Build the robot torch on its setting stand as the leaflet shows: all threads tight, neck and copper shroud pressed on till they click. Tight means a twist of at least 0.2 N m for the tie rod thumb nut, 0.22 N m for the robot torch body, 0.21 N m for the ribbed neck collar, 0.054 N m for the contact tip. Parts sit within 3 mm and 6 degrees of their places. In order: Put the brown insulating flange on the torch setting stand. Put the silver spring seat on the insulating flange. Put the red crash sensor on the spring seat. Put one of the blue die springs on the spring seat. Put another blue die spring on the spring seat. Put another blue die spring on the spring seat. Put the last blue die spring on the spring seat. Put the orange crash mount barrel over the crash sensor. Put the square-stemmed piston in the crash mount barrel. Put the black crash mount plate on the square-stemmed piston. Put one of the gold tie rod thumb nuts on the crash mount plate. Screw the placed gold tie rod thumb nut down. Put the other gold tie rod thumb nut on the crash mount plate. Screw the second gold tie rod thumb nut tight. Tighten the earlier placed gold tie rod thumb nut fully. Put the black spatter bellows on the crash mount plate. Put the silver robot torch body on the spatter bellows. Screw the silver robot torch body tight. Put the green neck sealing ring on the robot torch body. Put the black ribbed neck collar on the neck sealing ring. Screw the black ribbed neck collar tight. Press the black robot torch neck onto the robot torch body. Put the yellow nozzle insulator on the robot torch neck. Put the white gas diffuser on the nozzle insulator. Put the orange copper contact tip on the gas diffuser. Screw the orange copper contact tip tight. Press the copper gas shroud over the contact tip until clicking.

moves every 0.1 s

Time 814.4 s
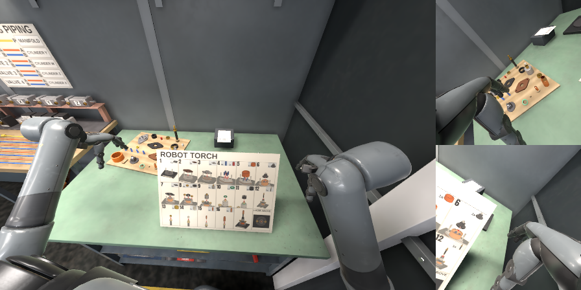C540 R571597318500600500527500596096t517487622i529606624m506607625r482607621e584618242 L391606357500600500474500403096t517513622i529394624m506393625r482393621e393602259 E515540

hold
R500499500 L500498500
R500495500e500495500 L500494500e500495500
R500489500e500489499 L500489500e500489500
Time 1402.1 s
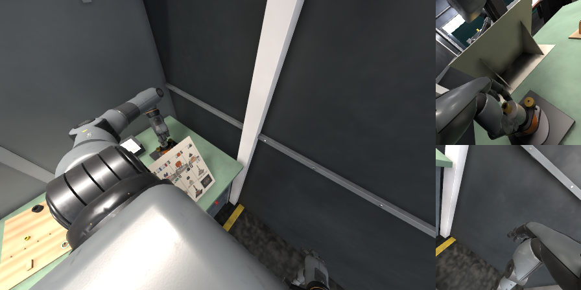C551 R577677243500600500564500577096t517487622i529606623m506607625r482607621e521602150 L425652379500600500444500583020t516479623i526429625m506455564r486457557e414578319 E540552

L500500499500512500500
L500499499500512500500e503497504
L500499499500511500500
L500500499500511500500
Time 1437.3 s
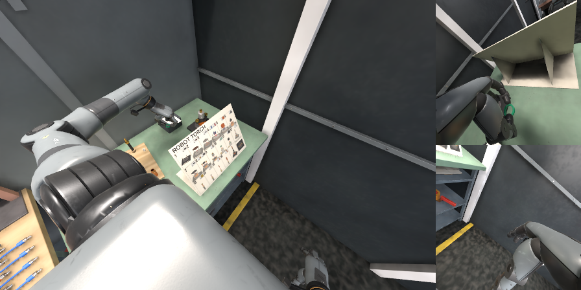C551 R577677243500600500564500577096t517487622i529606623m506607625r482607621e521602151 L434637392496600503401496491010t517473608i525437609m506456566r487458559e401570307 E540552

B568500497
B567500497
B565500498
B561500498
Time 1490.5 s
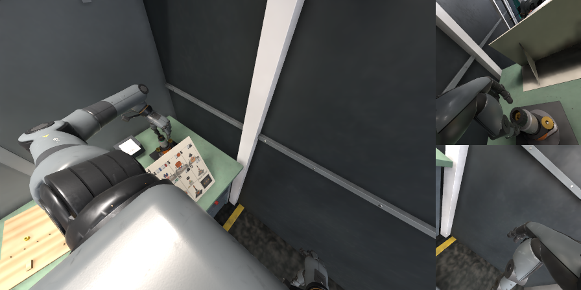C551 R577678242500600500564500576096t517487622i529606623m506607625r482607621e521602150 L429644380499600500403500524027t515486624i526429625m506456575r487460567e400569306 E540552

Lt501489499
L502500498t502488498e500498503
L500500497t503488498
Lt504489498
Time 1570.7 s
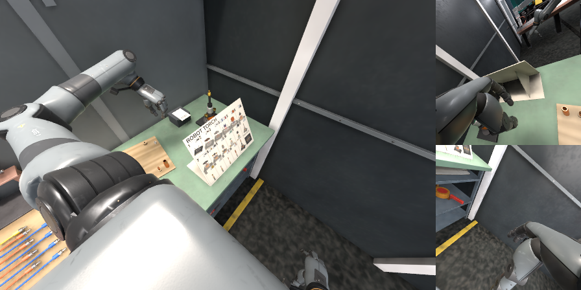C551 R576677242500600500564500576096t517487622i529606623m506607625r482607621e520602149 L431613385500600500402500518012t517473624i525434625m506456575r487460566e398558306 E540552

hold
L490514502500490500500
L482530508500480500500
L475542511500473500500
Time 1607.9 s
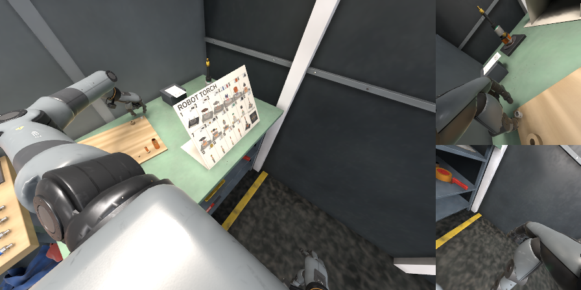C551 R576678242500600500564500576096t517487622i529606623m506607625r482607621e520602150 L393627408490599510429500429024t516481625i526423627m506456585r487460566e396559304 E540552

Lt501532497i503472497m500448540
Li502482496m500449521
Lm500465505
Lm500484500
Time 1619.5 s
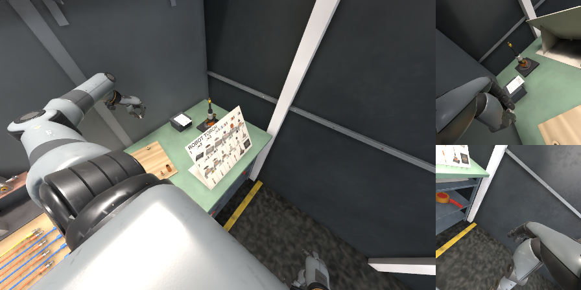C551 R576676242500600500564500576096t517487622i529606623m506607625r482607621e520601150 L393632407498600503429500429006t516466623i524445625m506442624r487459561e400563309 E540552

R500480500e500480500 L500480499e500480500
R500481500e500480500 L501480500e500480501
R500482500e500480501 L501481500e501481501
R501484500e500480502 L500484500e502482502
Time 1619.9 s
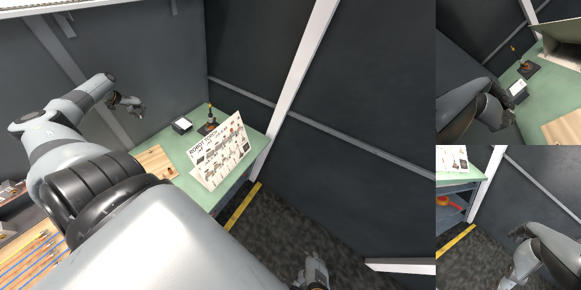C551 R576676242500600500564500577096t517487622i529606623m506607625r482607621e520601150 L393632407498600503429500429006t516466623i524445625m506442624r487459561e400563309 E540552

R501488500e500485502 L500489500e502486502
R500493500e500491501 L500493500e501492501
R500496500 L500496500m500501500r500500499
hold
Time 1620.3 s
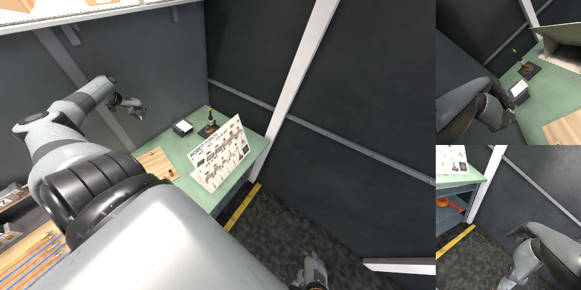C551 R576678242500600500564500576096t517487622i529606623m506607625r482607621e520602150 L393634407498600503429500429006t516466623i524445625m506442624r487459561e400564309 E540552

hold
Lt501497499
Lr500500501
R500500500
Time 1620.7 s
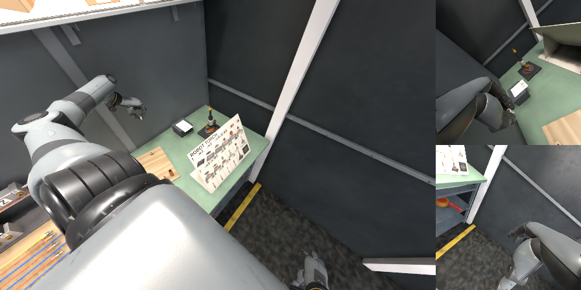C551 R576678242500600500564500576096t517487622i529606623m506607625r482607621e520602150 L393634407498600503429500429006t517466623i524445625m506442625r487459560e400564309 E540552

Le500506499
Le501515497
L500500499499500500500e504521497
Le506522498
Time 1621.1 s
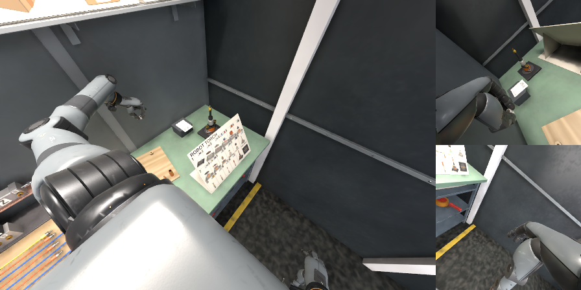C551 R576678242500600500564500576096t517487622i529606623m506607625r482607621e520602150 L393634407498600503429500429006t517466623i524445625m506442625r487459561e401569308 E540552

Le507521499
L501500500
hold
hold
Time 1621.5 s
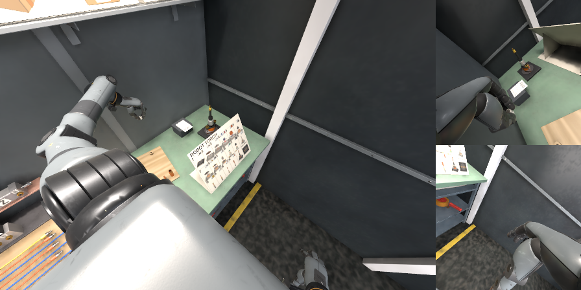C551 R576678242500600500564500576096t517487622i529606623m506607625r482607621e520602150 L393634406498600502429500429006t517466623i524445625m506442625r487459561e403575307 E540552

L512500493500507500500
L526501485500514499500
L536501479499519498500
L542501477499522498500
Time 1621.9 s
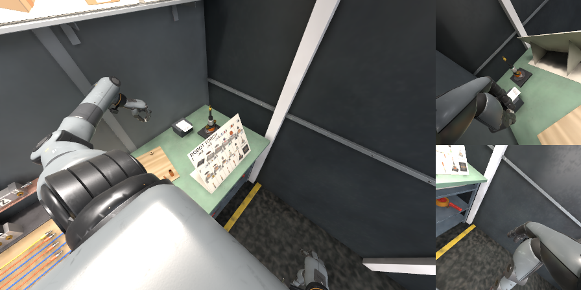C551 R576678242500600500564500576096t517487622i529606623m506607625r482607621e521602150 L403634401499600502418501443006t517466623i524445625m506442625r487459561e401576303 E540552

L545501476499523499500
L545503476498523498500t500496499
L542504478498522498500
L537505481498520498500
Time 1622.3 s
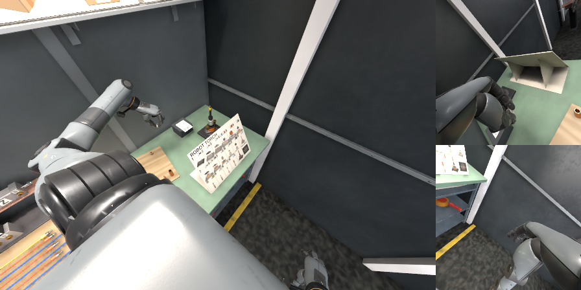C551 R576678242500600500564500576096t517487622i529606623m506607625r482607621e520602150 L421635391501600501403501474006t516466623i524445625m506442625r487459561e400579300 E540552

L529506485498516499500r500500499
L519507489499510499500
L509504494499505499500
hold
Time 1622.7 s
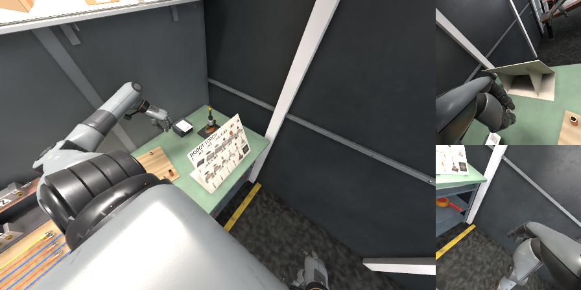C551 R576678242500600500564500576096t517487622i529606623m506607625r482607621e520602150 L430638386502600499400502490006t516466623i524445625m506442625r487459560e401581300 E540552

hold
L500500501
hold
B506500500
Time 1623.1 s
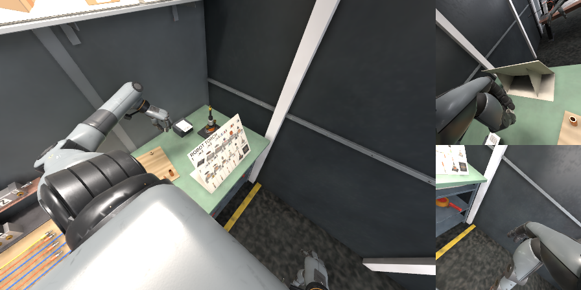C551 R576678242500600500564500576096t517487622i529606623m506607625r482607621e520602150 L430638386502600499400502491006t516466623i524445625m506442625r487459560e402581300 E540552

B515500499
B526500499
B537500498
B546500498
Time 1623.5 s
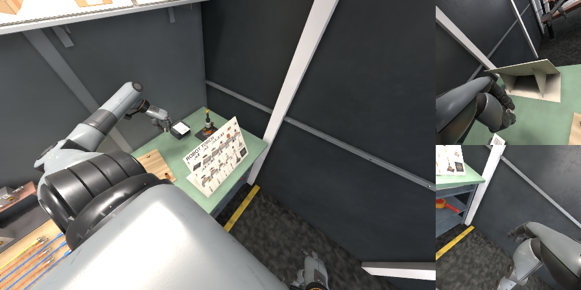C551 R577677243500600500564500576096t517487622i529606623m506607625r482607621e521602152 L431638386503600499400503491006t516466623i524445625m506442625r487459560e403581302 E540552

B553500497
B559500497
B563500497
B565500498
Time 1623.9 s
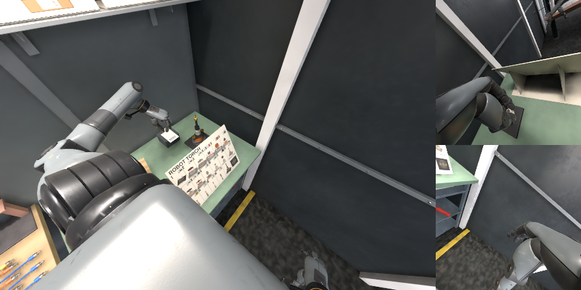C551 R576678242500600500564500576096t517487622i529606623m506607625r482607621e521602150 L430638386503600499400502491006t516466623i524445625m506442625r487459560e402581301 E540552

L501500500 B566500498
B564500498
B561500497
B556500497
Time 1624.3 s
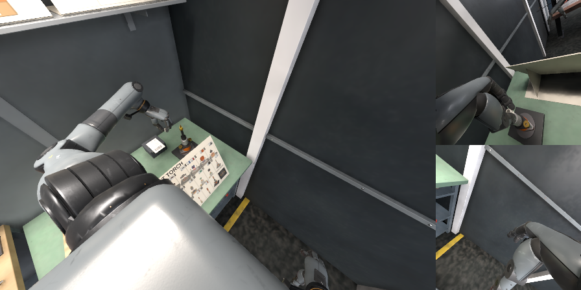C551 R576678242500600500564500576096t517487622i529606623m506607625r482607621e520602150 L430638386502600499400502491006t516466623i524445625m506442625r487459560e401581300 E540552

B549500498
B541500499
B532500499
B521500500
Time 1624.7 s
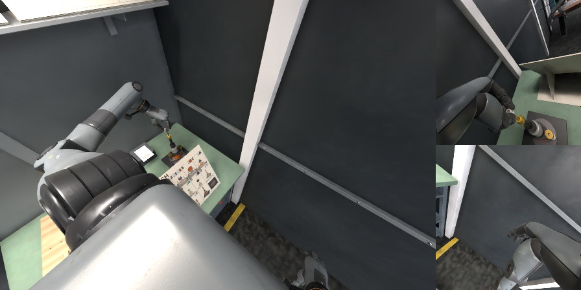C551 R576678242500600500564501576096t517487622i529606623m506607625r482607621e520602149 L430638385502600498400502491006t516466623i524445625m506442625r487459560e401581299 E540552

B510500500
hold
hold
hold
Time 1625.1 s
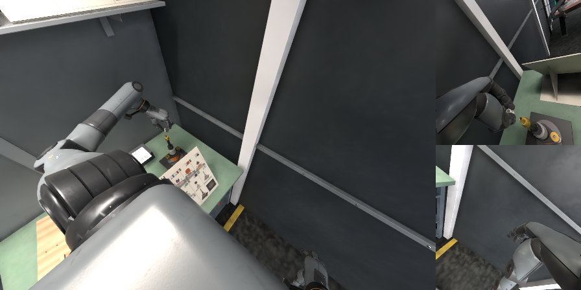C551 R576678242500600500564500577096t517487622i529606623m506607625r482607621e521602150 L431638386502600499400502491006t516466623i524445625m506442625r487459560e402581301 E540552

Lt501497500r500500501
hold
hold
hold
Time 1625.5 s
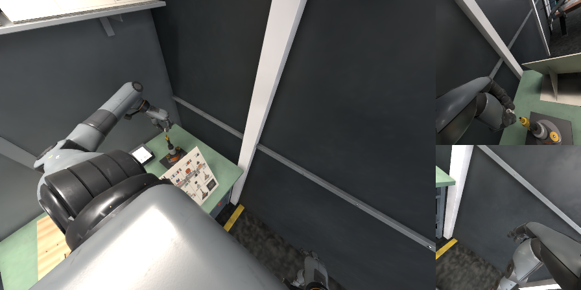C551 R576678242500600500564500576096t517487622i529606623m506607625r482607621e520602150 L430638386502600499400502491007t517466624i524445625m506442625r487459561e401581300 E540552

hold
hold
L498503497
L496507495501500500500
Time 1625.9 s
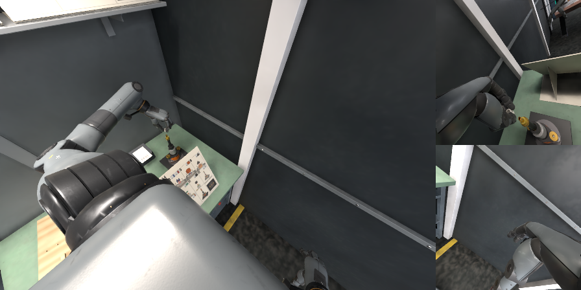C551 R576678242500600500564500576096t517487622i529606623m506607625r482607621e520602150 L430638385503600499400502491007t517466624i524445625m506442625r487459561e402581300 E540552

L496509496
L498508498
L500505499
hold
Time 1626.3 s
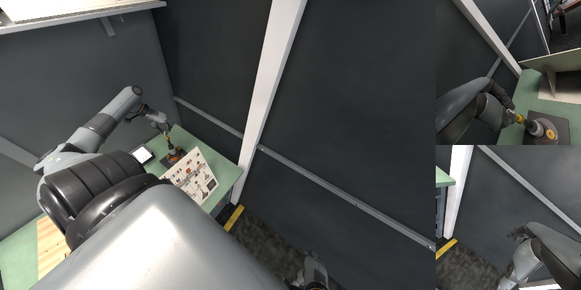C551 R576678242500600500564500576096t517487622i529606623m506607625r482607621e520602150 L429642384503600500400503491007t517466624i524445625m506442625r487459561e401582299 E540552

hold
hold
hold
L499502500
L499504500
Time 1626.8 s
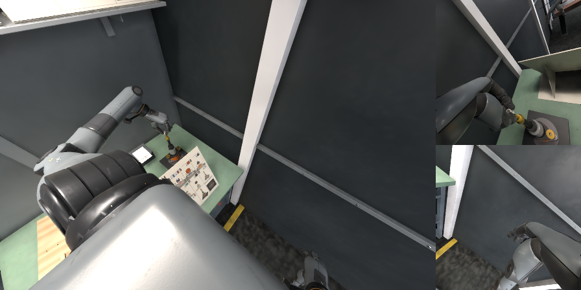C551 R576678242500600500564500576096t517487622i529606623m506607625r482607621e520602150 L429642384503600500400503491007t517466624i524445625m506442625r487459561e401583299 E540552

L500505500
hold
L500501500
hold
hold
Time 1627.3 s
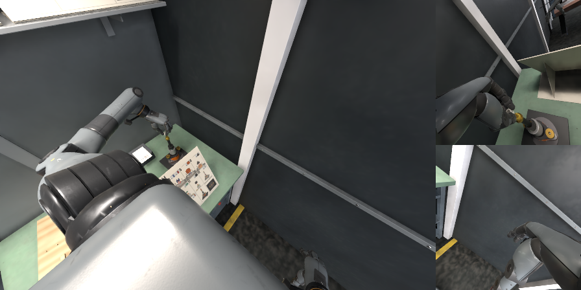C551 R576678242500600500564500576096t517487622i529606623m506607625r482607621e520602150 L429643384503600500400503491007t517466624i524445625m506442625r487459561e402583299 E540552

hold
L500501500499499499500
hold
L500502499500500499500
hold
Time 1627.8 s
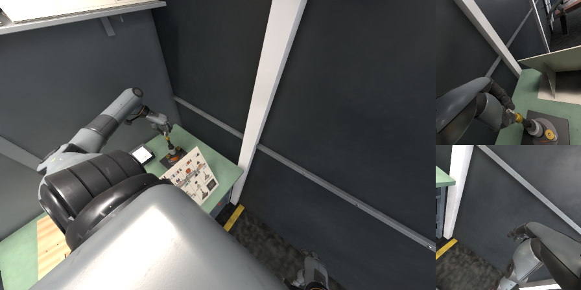C551 R576678242500600500564500576096t517487622i529606623m506607625r482607621e520602150 L429644384504600499401504490007t517466624i524445625m506442625r487459561e402584299 E540552

L500501500
L500501500
L500501500
L500502500
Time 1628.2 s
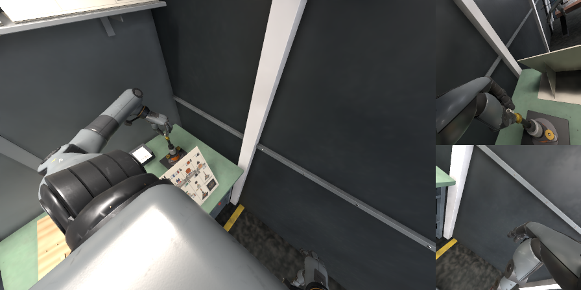C551 R576678242500600500564500576096t517487622i529606623m506607625r482607621e520602150 L429644384504600499401504490007t517466624i524445625m506442625r487459561e402584299 E540552

L500502500
L500502500
L500503500
L500500500
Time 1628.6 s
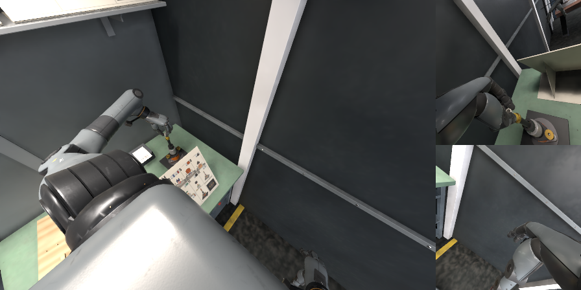C551 R576678242500600500564500576096t517487622i529606623m506607625r482607621e520602150 L429645384504600499401504490006t517466624i524445625m506442624r487459561e402584299 E540552

hold
hold
hold
hold
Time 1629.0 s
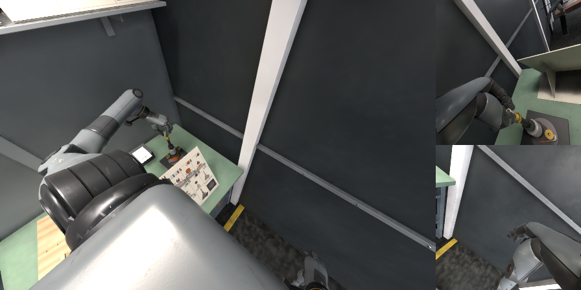C551 R576678242500600500564500576096t517487622i529606623m506607625r482607621e520602150 L429645384504600499401504490006t517466624i524445625m506442625r487459561e402584299 E540552

hold
hold
L500500501499500500500
L501500501497500501500
L501500501495500502500
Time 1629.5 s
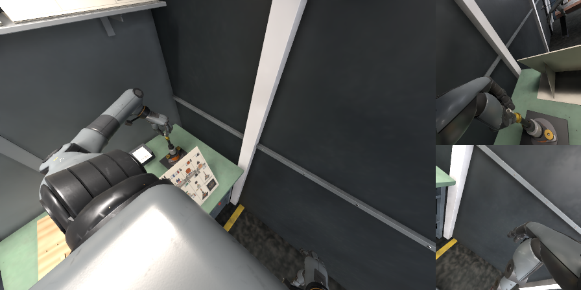C551 R576678242500600500564500576096t517487622i529606623m506607625r482607621e520602150 L429645384504600497401503490006t517466624i524445625m506442625r487459561e403584300 E540552

L501500502494500502500
L501500502494500502500
L501500502494500502500
L501500501495500502500
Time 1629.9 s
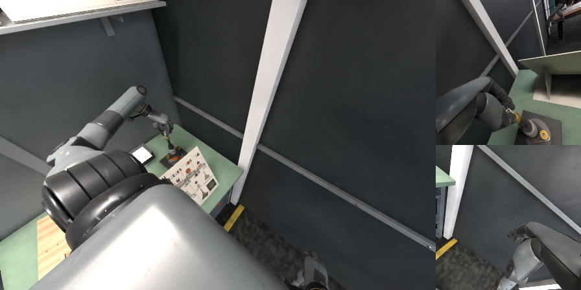C551 R576678242500600500564500576096t517487622i529606623m506607625r482607621e520602150 L429645385500599488401499490006t517466624i524445625m506442625r487459561e405582305 E540552

L500500500
L500501500499500501500
L500501500t500496499i500502499
L500501500
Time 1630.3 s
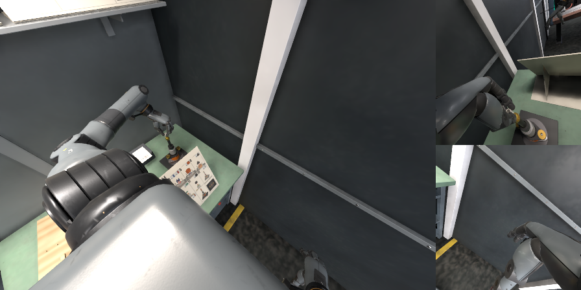C551 R576678242500600500564500576096t517487622i529606623m506607625r482607621e520602150 L429645385499599485401497490006t517466624i524445625m506442625r487459561e406582307 E540552

L500502500
hold
hold
hold
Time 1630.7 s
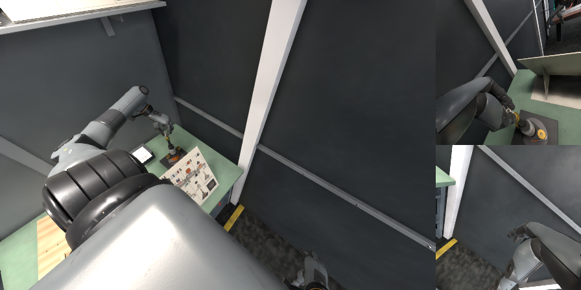C551 R576678242500600500564500576096t517487622i529606623m506607625r482607621e520602150 L429646385499599485401497490006t516466624i524445625m506442625r487459561e406582306 E540552

L500501500
L500503500
L500503500
L500503500
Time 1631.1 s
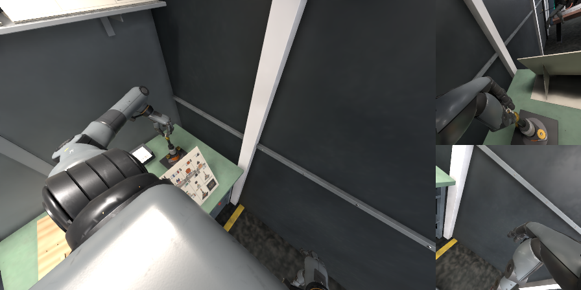C551 R576678242500600500564500576096t517487622i529606623m506607625r482607621e520602150 L429647385499599485401497490006t516466624i524445625m506442625r487459561e406583307 E540552

L500503500
L500503500
L500503500
hold
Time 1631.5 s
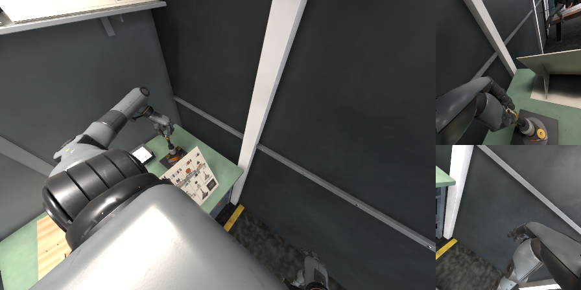C551 R576678242500600500564500576096t517487622i529606623m506607625r482607621e520602150 L429648385499599485401497490006t516466624i524445625m506442625r487459561e407583307 E540552

L500502500
hold
L500502500
hold
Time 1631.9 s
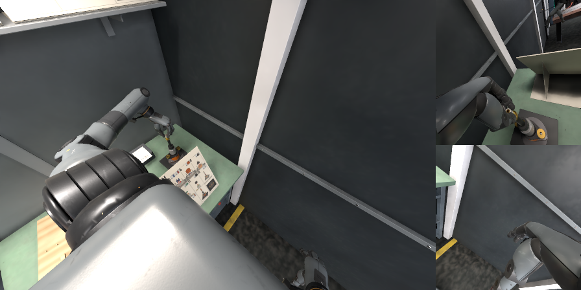C551 R576678242500600500564500576096t517487622i529606623m506607625r482607621e520602150 L429649385499599485401497490006t516466624i524445625m506442624r487459561e407583307 E540552

L500500500
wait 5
Li500501500
Lt500498499m500501500
Lt500501500i500501500m500499500
Li500499500
Lt500502500i500498500m500498500
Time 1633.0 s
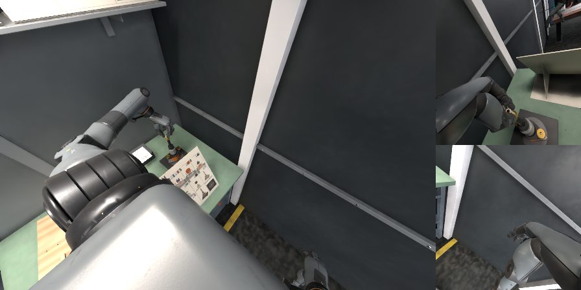C551 R576678242500600500564500576096t517487622i529606623m506607625r482607621e520602150 L429649385499599485401497490008t516468624i524445625m506441625r487459561e407583307 E540552

Lt500502500i500497500m500497500
Lt500503500i500496500m500496500
Lt500504500i501492500m500495500r500501502
Lt500502500r500501504
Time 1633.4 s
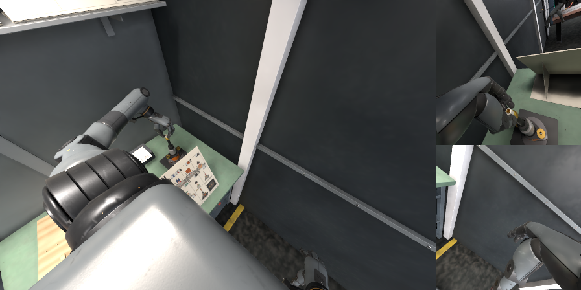C551 R576678242500600500564500576096t517487622i529606623m506607625r482607621e520602150 L429649385499599485401497490016t516471624i525440625m506437625r487459561e407583307 E540552

Lr500501504
Lr500500503
L501497500t501500500r500500502
L501494499
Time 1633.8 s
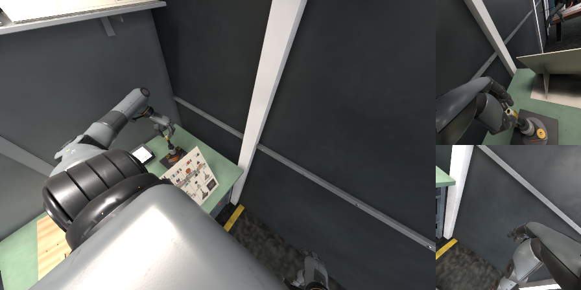C551 R576678242500600500564500576096t517487622i529606623m506607625r482607621e520602150 L429648385499599485401497490020t516472624i525435625m506435625r487460566e407583307 E540552

L500490499
L499486500
L498480494502503499500
L497476483504508498500
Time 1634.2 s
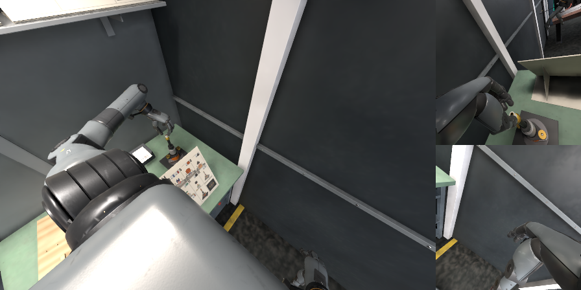C551 R576678242500600500564500576096t517487622i529606623m506607625r482607621e520602150 L429642384499599487400498492020t517471624i525435625m506435625r487460566e404581305 E540552

L493482468508516497500
L489494454512523495500
L487511449512525493500
L487525452511524492500
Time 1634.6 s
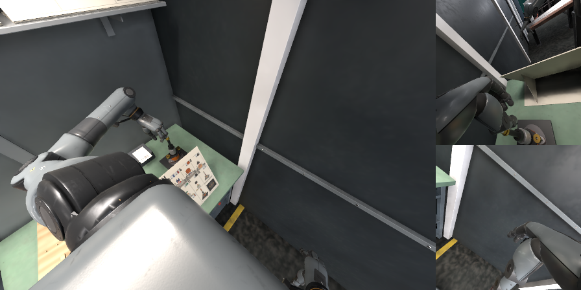C551 R576678242500600500564500576096t517487622i529606623m506607625r482607621e520602151 L425639367504600502402504522020t517471624i525435625m506435625r487460566e397582288 E540552

L489537459508521492500
L491545467506517494500e502512481
L494551475505514495500e506513490
L495553481503510496500e510516499
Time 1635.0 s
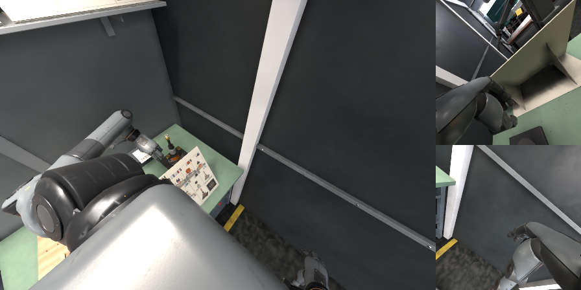C551 R576678242500600500564500576096t517487622i529606623m506607625r482607621e520602150 L421658352516598511413509548020t517472624i525435625m506435625r487460566e397588278 E540552

L497551487502506497500
L498548492501504499500
L499541495501503500500
L500530498
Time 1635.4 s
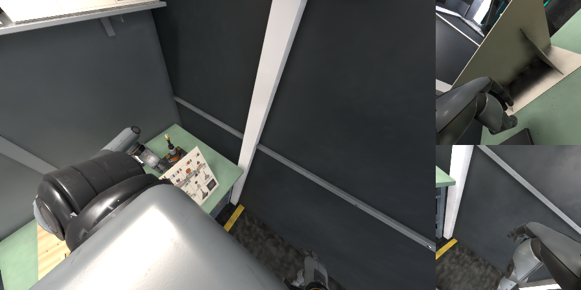C551 R576678242500600500564500576096t517487622i529606623m506607625r482607621e520602150 L420679348521597512417511554020t517471624i525435625m506435625r487460566e404595282 E540552

L500517499
L500506500
hold
hold
